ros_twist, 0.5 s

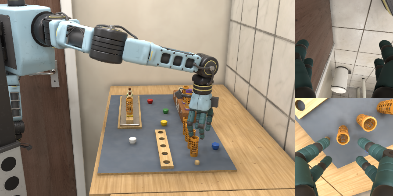R 304 -653 1008, 0 1 -100, 96 27 1, 45, tips 19 -31 131, 19 30 131, -19 30 131, -19 -30 131. L 72 337 586, -11 29 -95, -68 -72 -14, 112, tips 19 66 131, 19 -66 131, -19 -66 131, -19 66 131. Base. Camera -516 -1171 1463, 69 64 -34, 68 -74 0

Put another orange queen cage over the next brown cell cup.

right_twist: {linear: {x: -0.001, y: -0.003, z: -0.003}, angular: {x: -0.01, y: 0.00, z: 0.00}}
right_gripper: {position: 0.045}
right_thumb: {thumb_x: 0.000, thumb_y: 0.000, thumb_z: 0.000}
right_index: {index_x: 0.000, index_y: 0.000, index_z: 0.000}
right_middle: {middle_x: 0.000, middle_y: 0.000, middle_z: 0.000}
right_ring: {ring_x: 0.000, ring_y: 0.000, ring_z: 0.000}
left_twist: {linear: {x: 0.000, y: 0.000, z: 0.000}, angular: {x: 0.00, y: 0.00, z: 0.00}}
left_gripper: {position: 0.112}
left_thumb: {thumb_x: 0.000, thumb_y: 0.000, thumb_z: 0.000}
left_index: {index_x: 0.000, index_y: 0.000, index_z: 0.000}
left_middle: {middle_x: 0.000, middle_y: 0.000, middle_z: 0.000}
left_ring: {ring_x: 0.000, ring_y: 0.000, ring_z: 0.000}
cmd_vel: {linear: {x: 0.000, y: 0.000}, angular: {z: 0.000}}
